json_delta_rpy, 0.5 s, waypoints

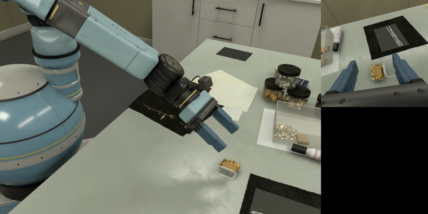R 561 -699 107, 55 -64 -54, -76 -66 0, 74. Camera 229 -1214 582, 25 80 -55, 96 -29 1

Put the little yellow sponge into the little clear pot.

{"arm": {"position": {"x": -11.9, "y": 14.6, "z": 26.5}, "rotation": {"roll": 0.1, "pitch": 0.0, "yaw": 0.0}, "grip": 0.86}}
